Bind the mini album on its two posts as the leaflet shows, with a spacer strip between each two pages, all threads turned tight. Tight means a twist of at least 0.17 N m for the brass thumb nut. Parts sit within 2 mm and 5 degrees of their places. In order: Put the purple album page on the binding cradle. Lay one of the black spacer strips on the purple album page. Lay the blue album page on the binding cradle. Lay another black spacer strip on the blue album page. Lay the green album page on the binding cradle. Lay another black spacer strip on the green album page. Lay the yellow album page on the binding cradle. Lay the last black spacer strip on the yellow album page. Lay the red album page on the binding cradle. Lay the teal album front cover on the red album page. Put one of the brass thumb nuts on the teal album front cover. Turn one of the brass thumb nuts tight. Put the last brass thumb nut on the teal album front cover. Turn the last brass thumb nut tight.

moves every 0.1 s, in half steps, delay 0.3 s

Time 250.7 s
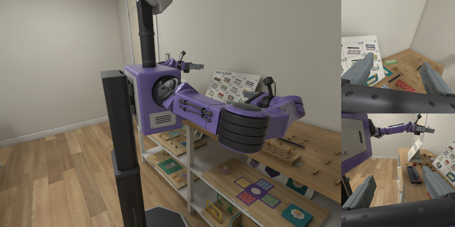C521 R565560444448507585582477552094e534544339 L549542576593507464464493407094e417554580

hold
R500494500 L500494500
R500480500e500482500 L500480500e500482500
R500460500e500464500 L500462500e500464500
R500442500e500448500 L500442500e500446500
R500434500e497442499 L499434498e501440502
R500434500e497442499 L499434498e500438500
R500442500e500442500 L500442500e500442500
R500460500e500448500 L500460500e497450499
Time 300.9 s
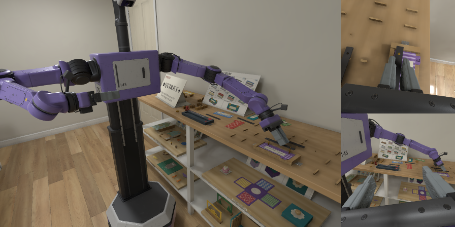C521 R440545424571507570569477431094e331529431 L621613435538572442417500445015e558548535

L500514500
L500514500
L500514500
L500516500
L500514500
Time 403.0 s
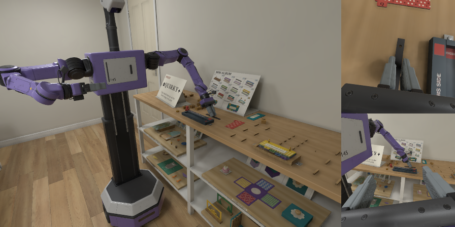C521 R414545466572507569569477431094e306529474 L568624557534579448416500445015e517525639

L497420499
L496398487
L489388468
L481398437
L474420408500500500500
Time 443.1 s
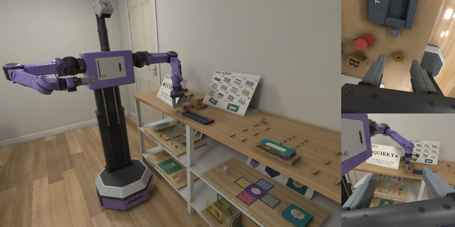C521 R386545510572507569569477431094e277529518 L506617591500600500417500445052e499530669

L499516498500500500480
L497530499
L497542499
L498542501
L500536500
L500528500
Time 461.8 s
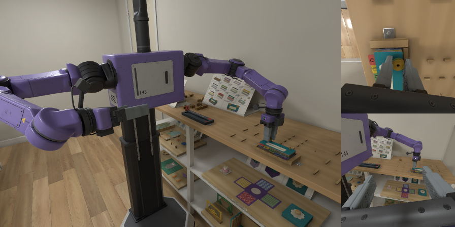C521 R471545380572507569568477431094e363529388 L611615450500600500594500535024e589539528

L500500500500656500500
L500500500500660500500
L500500500500660500500
L500500500500660500500
L500500500500660500500
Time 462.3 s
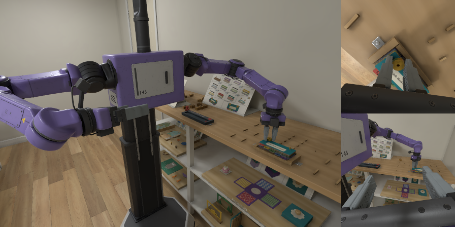C521 R471545380572507569568477431094e363529388 L611615450500600500589500455024e589539528

L500500500500660500500
L500500500500660500500e500500500
L500500500501660502500
L500500500501660502500
L500500500500660500500
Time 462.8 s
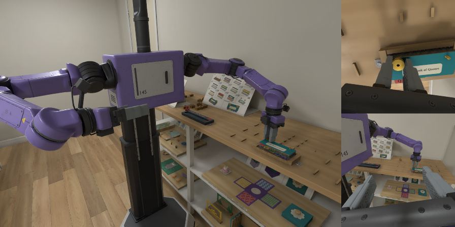C521 R471545380572507569568477431094e363529388 L611615450500600500506500400024e589538528

L500500500500660500500
L500500500500660500500
L500500500500660500500
L500500500500660500500e498504501
L500500500500660500500
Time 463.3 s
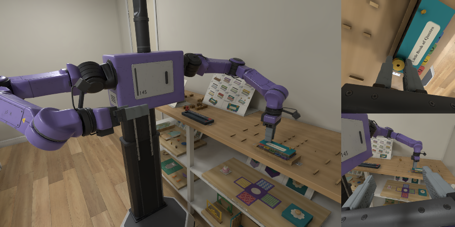C521 R471545380572507569568477431094e363529388 L611615450500600500417500444024e589538528

L500500500501660502500
L500500500501660502500
L500500500501660502500
L500500500501660502500
L500500500500660500500
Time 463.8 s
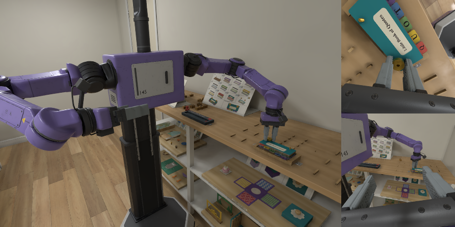C521 R471545380572507569568477431094e363529388 L611615450500600500410500543024e589538528

L500500500500660500500
L500500500500652500500
L500500500500614500500
hold
hold
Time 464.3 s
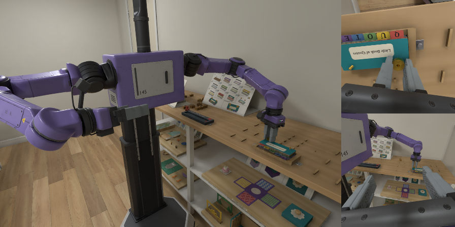C521 R471545380572507569568477431094e363529388 L611615450500600500491500600024e589537528

hold
hold
hold
L500500500501500502510
L500500500501500502507
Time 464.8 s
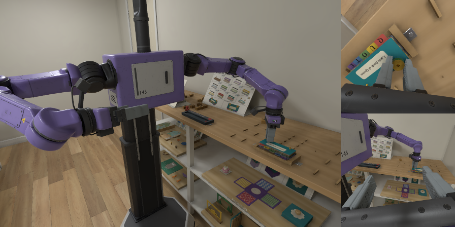C521 R471545380572507569568477431094e363529388 L611615450500600500530500595024e589536528

hold
hold
L500500500500492500500
L498500501499454498500e498508501
L498500501499410498500
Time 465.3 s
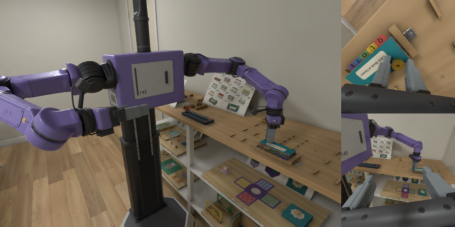C521 R471545380572507569568477431094e363529388 L611615450500600500530500595031e589536527

L498500501500372500500
L500500500500352500500
L500500500500344500500
L500500500500342500500
L500500500500340500500
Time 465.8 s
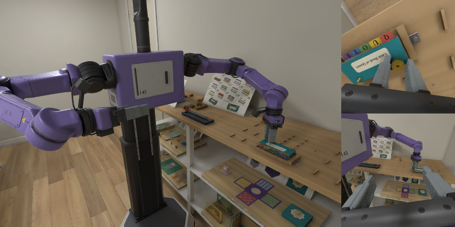C521 R471545380572507569568477431094e363529388 L611615450500600500487500599031e589537528

L500498500500340500500
L500498500500340500500e498506501
L500500500499340498500
L500500500502340499500
L500500500502340499500
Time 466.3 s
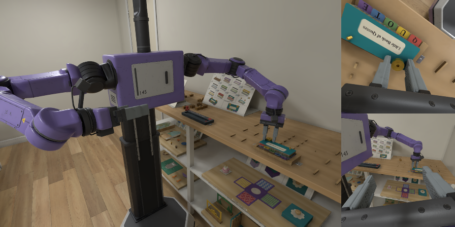C521 R471545380572507569568477431094e363529388 L611615450500600500408500540031e589537528

L500500500500340500500
L500500500500340500500
L500500500499340498500
L500500500500340500500e499504503
L500500500500340500500
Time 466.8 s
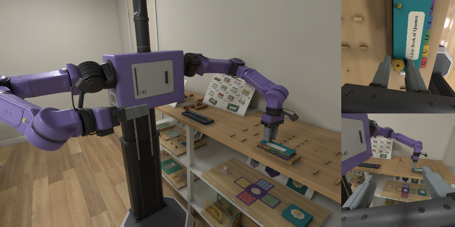C521 R471545380572507569568477431094e363529388 L611615450500600500419500441031e589538528

L500500500500340500500
L500500500502340499500
L500500500502342499500
L500500500500342500500e498508501
L500500500500340500500
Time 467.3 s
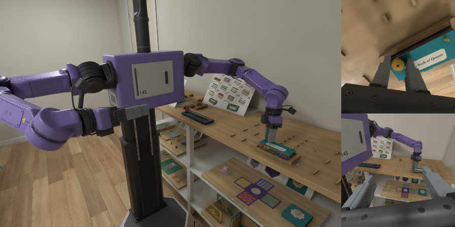C521 R471545380572507569568477431094e363529388 L611615450500600500510500400031e589538528

L500500500500340500500
L500500500500340500500
L500500500500340500500
L500500500500348500500
L500500500500386500500
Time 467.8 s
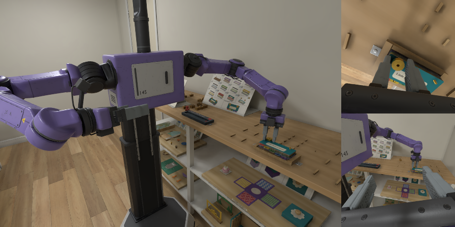C521 R471545380572507569568477431094e363529388 L611615450500600500591500458031e589539528

hold
L500500500500470500500
L498500501500490500489
hold
hold
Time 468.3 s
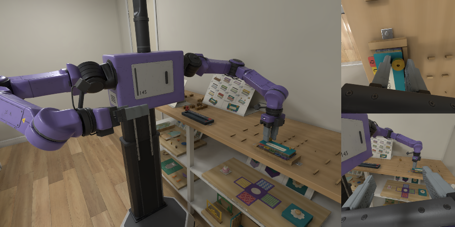C521 R471545380572507569568477431094e363529388 L611615450500600500594500534031e589539528

hold
L500500500500508500496
L500500500500546500500
L500500500500590500500
L500500500500628500500e499506498
L500500500500648500500
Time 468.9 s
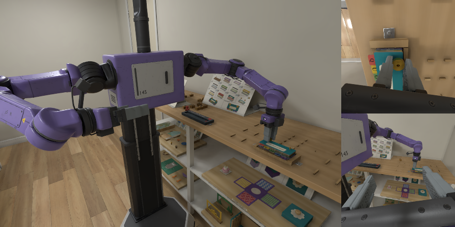C521 R471545380572507569568477431094e363529388 L611615450500600500594500535024e589539528

L500500500500656500500
L500500500500658500500
L501500502500660500500
L501500502500660500500
L500500500500660500500
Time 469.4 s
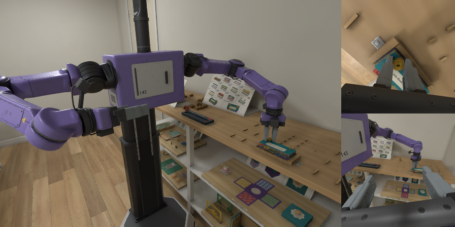C521 R471545380572507569568477431094e363529388 L611615450500600500589500455023e589539528

L500500500500660500500
L500500500500660500500
L500500500500660500500
L500500500500660500500e499504498
L500500500500660500500
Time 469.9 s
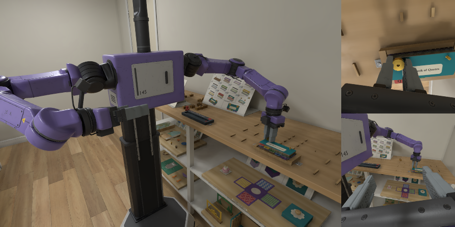C521 R471545380572507569568477431094e363529388 L611615450500600500506500400023e589538528

L500500500500660500500
L500500500500660500500
L500500500500660500500
L499500498500660500500
L499500498501660502500
